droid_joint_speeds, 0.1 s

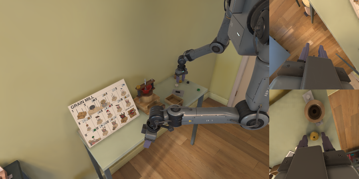R joints -2 21 30 50 -34 -54 49, 287 -551 20, 0 0 -100, -78 -63 0, 49. L joints -8 -1 3 97 3 -74 -3, 434 270 167, 26 2 -97, 6 -100 0, 34. Torso joints 705. Base. Camera 300 790 908, 25 -77 -59, -96 -25 -9

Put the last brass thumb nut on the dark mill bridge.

[0.00, 0.00, 0.00, 0.00, 0.00, 0.00, 0.00, 0.47, 0.00, 0.00, 0.00, 0.00, 0.00, 0.00, 0.00, 0.64, 0.000, 0.000, 0.000, 0.00]
